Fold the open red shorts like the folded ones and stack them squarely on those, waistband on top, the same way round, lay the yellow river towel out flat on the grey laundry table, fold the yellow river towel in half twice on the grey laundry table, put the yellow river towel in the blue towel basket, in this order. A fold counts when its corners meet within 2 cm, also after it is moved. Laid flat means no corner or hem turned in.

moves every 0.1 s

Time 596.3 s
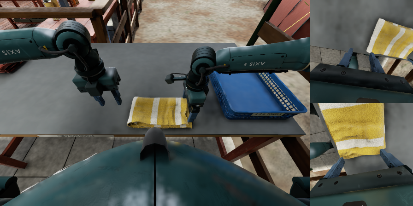C552 R528607324501600500500500600107e596533299 L457590319509600500600491498049e382533293 E500552

R515493495
R517493494
R518494494
R519496493
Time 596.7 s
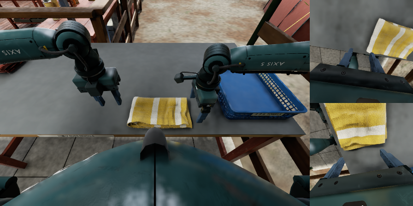C552 R536604321500600501500499600107e602532294 L457591319509600500600491498049e382533293 E500552

R519497493
R518498493
R516499494
R514500495
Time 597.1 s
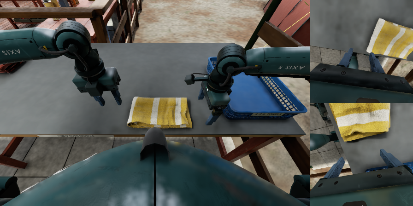C552 R543603318500600501500499600107e609532287 L457591319509600500600491498049e382533293 E500552

R509500497
hold
hold
hold
B497500500
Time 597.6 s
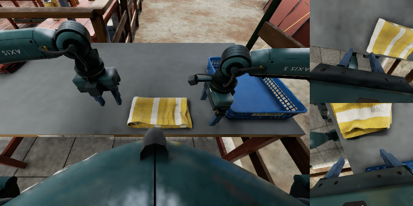C552 R545603318500600501500499600107e610532286 L457591319509600500600491498049e382533293 E500552

B488499500
B475498500
B461497500
B450497500
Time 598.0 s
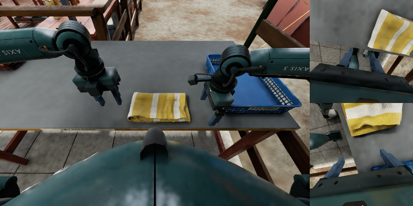C553 R545603318500600500500500600107e610532285 L457591319509600499600491498049e382533292 E500552

B443496500
B438496500
B436496500
B436496499
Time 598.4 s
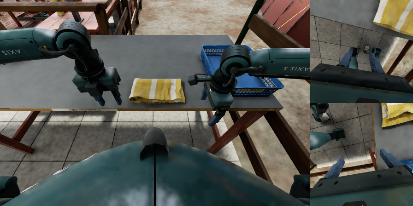C552 R544603318500600500500500600107e610532286 L457591319508600500600492498049e382533293 E500552

B441496499
B448496500
B457497500
B469498500
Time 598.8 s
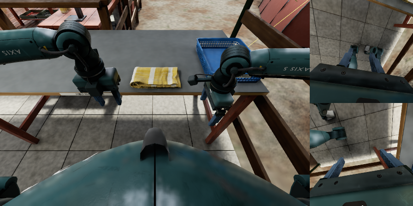C552 R544603318500600501500499600107e610532286 L457591319508600500600492498049e382533293 E500552

B482499500
hold
hold
hold
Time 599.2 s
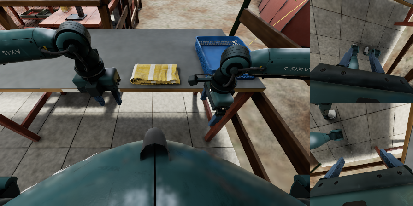C552 R545603318500600501500499600107e610532286 L457591319508600500600492498049e382533293 E500552

hold
hold
hold
hold
L501500500
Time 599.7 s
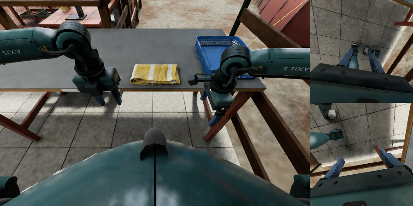C552 R545603318500600500500500600107e610532286 L457591319508600500600491498049e382533293 E500552

L505501498499499498500
L511502496498497494500
L517502495496494491500
L523501493495492488500
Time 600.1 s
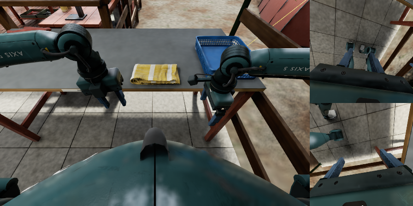C552 R545603318501600500500500600107e610532286 L462591317518598496598482505049e382534293 E500552

L529501491493490485500
L534499489491488483500e501508501
L539495489488486480500e500509501
L542491489485483478500e501512501
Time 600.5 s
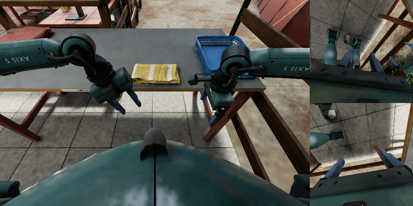C552 R544603318500600500500500600107e610532286 L478590312544589488588460527049e383538294 E500552

L544486490482480476500
L545481492479478475500
L544475496476476473500
L541470502473474472500
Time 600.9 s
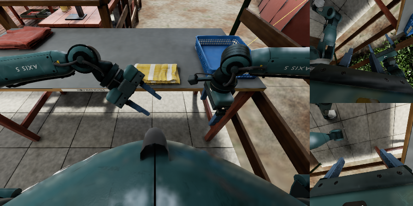C552 R544602318500600500500500600107e610532286 L496581310577561484554449567049e383545294 E500552

L536466509470473472500
L530464517467472472500
L521465526464471471500
L512467533461471471500
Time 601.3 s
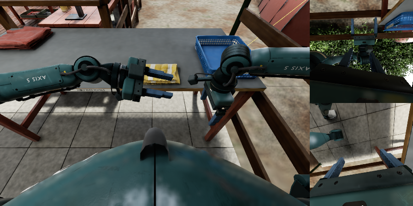C552 R544602318500600501500499600107e610532286 L508567318598520501503481598049e383554292 E500552

L502472540460471471500
L492477544462471471500
L483482546465471472500
L474488546467471473500
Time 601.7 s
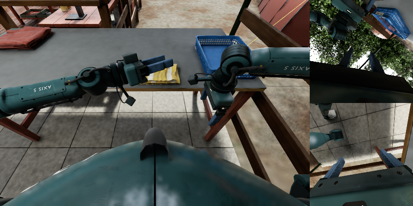C552 R545602318500600500500500600107e610532286 L504557336591491540467541585049e383563289 E500552

L466496544469471474500
L460507540470471475500
L456516535472472477500
L454523529473473479500
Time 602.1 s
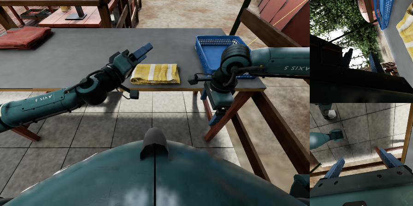C552 R545602318500600500500500600107e610532286 L487561352563490577463583541049e383571284 E500552

L453529523474474481500
L455533516475475483500e501516486
L457535509477476486500
L461535503480478488500
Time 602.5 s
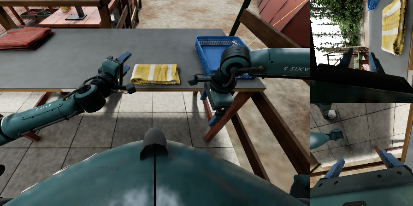C552 R545603318500600501500499600107e610532286 L471574358535508593475597501049e383577278 E500552

L464534498482480490500
L468531495484482491500
L473527493486484493500
L478523492488487495500
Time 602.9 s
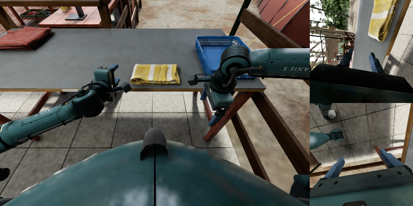C552 R545603318500600500500500600107e610532286 L456588356509530595493595471049e382581274 E500552

L483518493491490496500
L487513495494493497500
L493508496496495499500
L497503498
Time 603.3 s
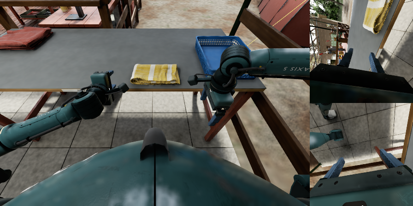C552 R545603318500600500500500600107e610532286 L451593354502537593499593463049e382582272 E500552

hold
L500500501500500500500
hold
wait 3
R497501499500500501500
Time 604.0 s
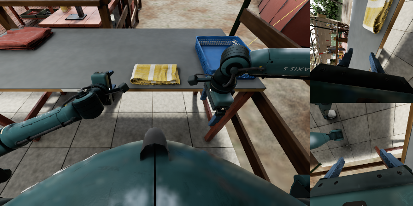C552 R545603318500600500500500600107e610532286 L451593354501538593499593462049e382582273 E500552

R491502498499500504500
R484502497498501508500
R476503496497501511500
R469503494497502515500
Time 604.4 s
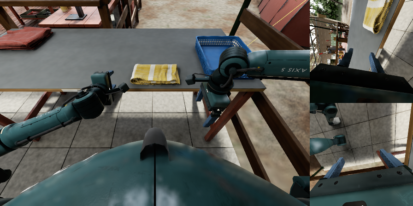C552 R540604317493600499501501600107e610534286 L451593354501538593499593462049e382582273 E500552

R461502493496503519500
R455498492495504522500
R450494492494505525500
R446489493493507528500
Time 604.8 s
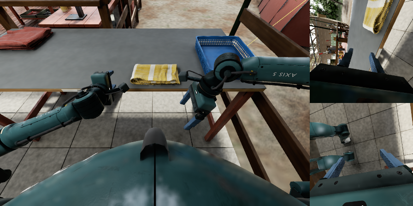C552 R522603314465593494504508600107e609540287 L451593354501538593499593462049e382582273 E500552

R444482496492510530500
R445475500491512532500
R448469505490515534500
R453464512489518535500
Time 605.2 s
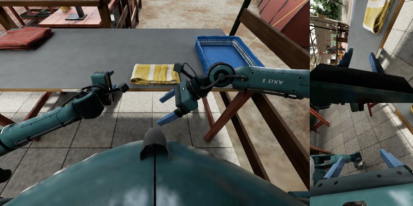C552 R497593314423563493513526596107e608550288 L451593354501538593499593462049e382582273 E500552

R461460519488521535500
R470458526487523534500
R481460532487525533500
R491464537486527532500
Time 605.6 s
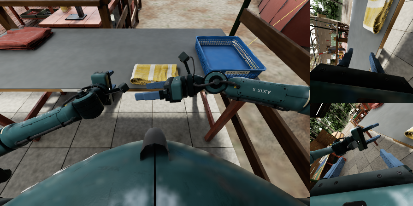C552 R484578322404525511522549584107e606562286 L451593354501538593499593462049e382582273 E500552

R501470539485528530500
R510478538485528527500e493527491
R518487537485528525500e493530489
R525497536484529523500e492529488
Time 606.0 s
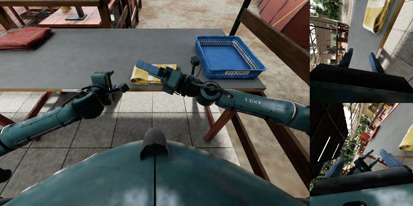C552 R487566340415489552525578557107e603573283 L451593354501538593499593462049e382582273 E500552

R531505533483529521500e492526488
R536514529482528518500e493525486
R539522524482527515500e493524485
R540527519483527512500e493521485
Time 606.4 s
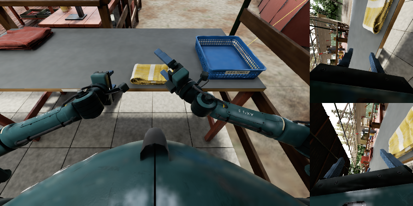C552 R500570352443487581519594529107e600583277 L451593354501538593499593462049e382582273 E500552

R540530512483525510500e493519486
R538532506484523509500
R535533502485521507500
R531531498486519505500
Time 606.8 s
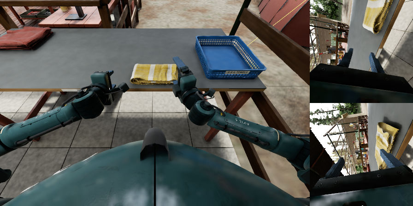C552 R518585356479505598509600497107e598590271 L451593354501538593499593462049e382582273 E500552

R526528495487516504500
R521525494489513503500
R517520494491510502500
R513514495494507501500e497506493
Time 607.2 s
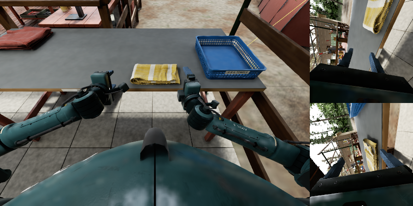C552 R527596354498521598501598479107e596594268 L451593354501537593499593463049e382582273 E500552

R508508497496505501500
R503504499
hold
hold
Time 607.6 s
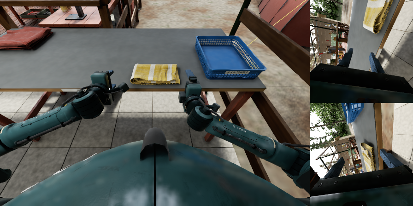C552 R529598353502524597499597476107e595595266 L451593354501537593499593463049e382582273 E500552

hold
R499501501501500500460
R497502502502500500460
R496504502502500500460
R496504503502500499460
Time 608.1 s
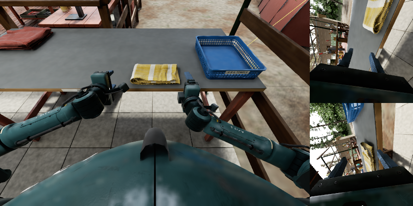C552 R529599354502522597499597478086e594596266 L451593354501538593499593462049e382582273 E500552

R496505504503499499460
R495505504503499500460
R494506504503500500460
R494506504503500500467
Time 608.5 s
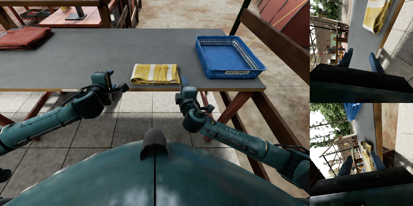C552 R526601355501518598500598482050e592597266 L451593354501538593499593463049e382582273 E500552

R494506504503500500500
R494506505504500500500
R494506505504500500500
R495506504503500500500
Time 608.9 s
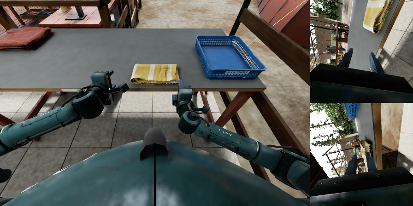C552 R524603357502514599500599486026e589599267 L451593354501538593499593462049e382582273 E500552

R495505503502500500500
R496505503502500500500
R496504503502500500500
R497504502502500500500
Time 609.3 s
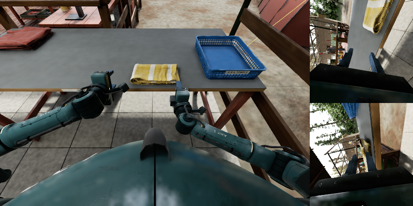C552 R522606359502510600500600490026e587601267 L451593354501538593499593462049e382582273 E500552

R498502501
hold
hold
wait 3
R501500501
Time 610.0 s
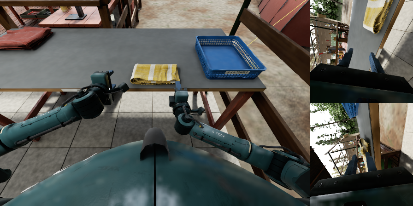C552 R522606359502509600500600491026e586601267 L451593354501538593499593463049e382582273 E500552

hold
hold
hold
R502499502
R503499504
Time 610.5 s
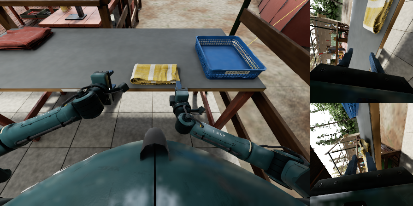C552 R522606360502509600500600491026e586601267 L451593354501537593499593463049e382582273 E500552

R504499505
R505500506
R505499507
R505499508
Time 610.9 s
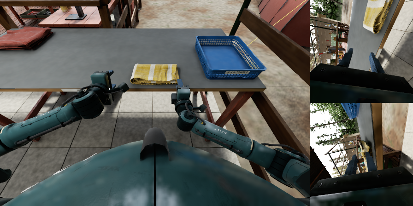C552 R524606363502509600500600491026e587600268 L451593354501538593499593463049e382582273 E500552

R504499509
R504499509
R503500509
R502500509
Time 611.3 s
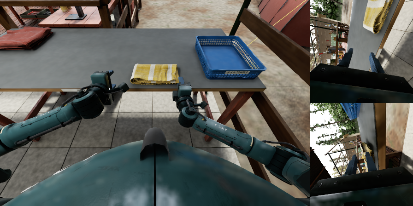C552 R526605366502509600500600491026e588599269 L451593354501538593499593463049e382582273 E500552

R501500509
R500500509
R500501509
R500501508
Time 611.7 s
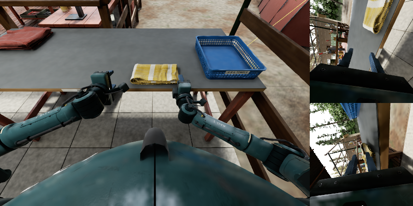C552 R526606371502509600500600491026e586599271 L451593354501538593499593463049e382582273 E500552

R500501507
R499500506
hold
hold
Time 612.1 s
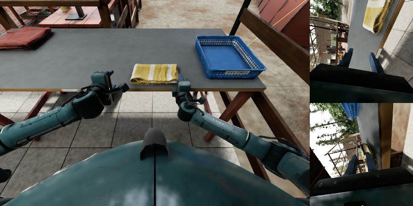C552 R526606373502509600500600491026e585598272 L451593354501538593499593463049e382582273 E500552

R500500500
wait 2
R500501500
R500503500
R500503500500499501500
R500502500
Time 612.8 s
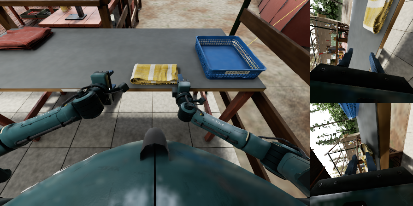C552 R526606373501509600500600491026e585598272 L451593354501538593499593463049e382582273 E500552

R500501500500500500500
hold
R498501501
R497500502
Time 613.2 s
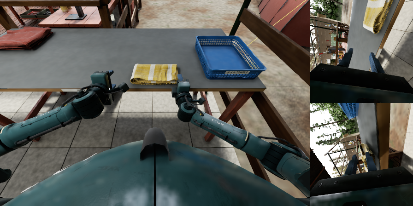C552 R526607373501509600500600491026e585599272 L451593354501537593499593463049e382582273 E500552

R495500502
R495500502
R495500502
R495500502
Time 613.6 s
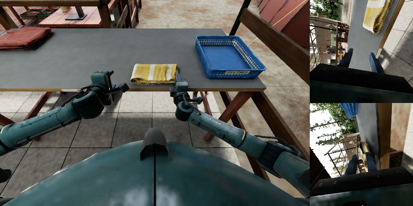C552 R524607374501508600500600492026e583599273 L451593354501538593499593463049e382582273 E500552

R495500502
R496500502
R497500502
hold
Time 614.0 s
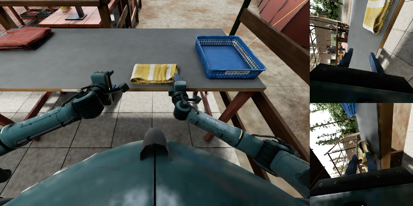C552 R522607375501508600500600492026e581599274 L451593354501537593499593463049e382582273 E500552

R500500500
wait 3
R500499500
R501497500
R501496500
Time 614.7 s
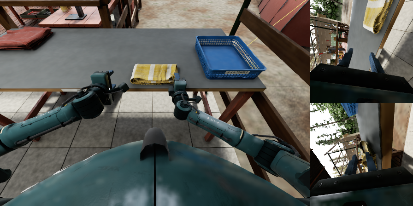C552 R522606374501509600500600491026e582599274 L451593354501538593499593463049e382582273 E500552

R502496499
R503496499
R504497499e505496501
R505497499
